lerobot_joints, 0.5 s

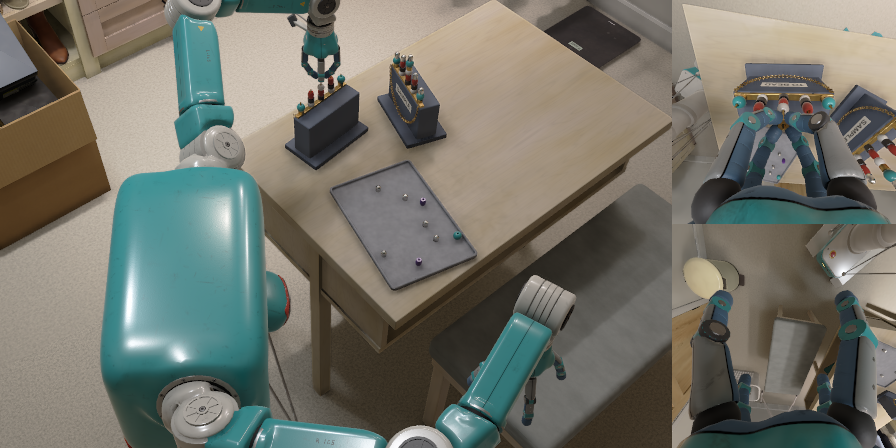R joints 98 46 -71 76 -78 99 142, 528 -178 302, 0 0 -100, 0 100 0, 126, tips 0 -73 123, 72 0 123, 0 72 123, -72 0 123. L joints 55 120 -77 91 -64 73 69, 271 677 203, 0 -1 -100, 5 100 -1, 9, tips 0 10 123, 11 0 123, 0 -12 122, -11 0 123. Torso joints 446. Base. Camera 173 -791 1514, 6 61 -79, 100 -8 1
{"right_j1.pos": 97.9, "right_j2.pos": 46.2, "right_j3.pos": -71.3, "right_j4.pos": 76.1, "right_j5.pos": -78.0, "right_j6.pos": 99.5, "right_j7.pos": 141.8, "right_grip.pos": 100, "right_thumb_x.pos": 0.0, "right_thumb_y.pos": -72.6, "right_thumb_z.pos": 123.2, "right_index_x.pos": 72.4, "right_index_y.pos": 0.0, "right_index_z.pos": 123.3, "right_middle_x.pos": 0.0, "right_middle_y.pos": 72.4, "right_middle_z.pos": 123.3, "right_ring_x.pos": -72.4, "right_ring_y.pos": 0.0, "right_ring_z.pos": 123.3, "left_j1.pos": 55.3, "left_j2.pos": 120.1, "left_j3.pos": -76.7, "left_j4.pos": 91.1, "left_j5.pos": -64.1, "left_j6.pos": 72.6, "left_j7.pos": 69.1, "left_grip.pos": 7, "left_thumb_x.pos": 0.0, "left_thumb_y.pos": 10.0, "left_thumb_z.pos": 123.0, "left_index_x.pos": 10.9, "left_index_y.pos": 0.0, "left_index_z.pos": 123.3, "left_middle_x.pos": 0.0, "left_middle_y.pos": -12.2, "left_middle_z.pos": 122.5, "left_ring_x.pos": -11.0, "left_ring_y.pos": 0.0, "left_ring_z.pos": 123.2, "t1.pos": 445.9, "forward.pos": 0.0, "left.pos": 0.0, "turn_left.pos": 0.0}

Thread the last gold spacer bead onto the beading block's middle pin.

{"right_j1.pos": 97.9, "right_j2.pos": 46.2, "right_j3.pos": -71.3, "right_j4.pos": 76.1, "right_j5.pos": -78.0, "right_j6.pos": 99.5, "right_j7.pos": 141.8, "right_grip.pos": 100, "right_thumb_x.pos": 0.0, "right_thumb_y.pos": -72.5, "right_thumb_z.pos": 123.2, "right_index_x.pos": 72.3, "right_index_y.pos": 0.0, "right_index_z.pos": 123.3, "right_middle_x.pos": 0.0, "right_middle_y.pos": 72.3, "right_middle_z.pos": 123.3, "right_ring_x.pos": -72.3, "right_ring_y.pos": 0.0, "right_ring_z.pos": 123.3, "left_j1.pos": 53.9, "left_j2.pos": 119.1, "left_j3.pos": -78.3, "left_j4.pos": 91.6, "left_j5.pos": -64.2, "left_j6.pos": 69.2, "left_j7.pos": 69.2, "left_grip.pos": 0, "left_thumb_x.pos": 0.0, "left_thumb_y.pos": 5.6, "left_thumb_z.pos": 120.8, "left_index_x.pos": 1.8, "left_index_y.pos": 0.0, "left_index_z.pos": 118.5, "left_middle_x.pos": 0.0, "left_middle_y.pos": -3.7, "left_middle_z.pos": 118.0, "left_ring_x.pos": -2.0, "left_ring_y.pos": 0.0, "left_ring_z.pos": 118.5, "t1.pos": 445.9, "forward.pos": 0.2, "left.pos": 0.0, "turn_left.pos": 0.0}
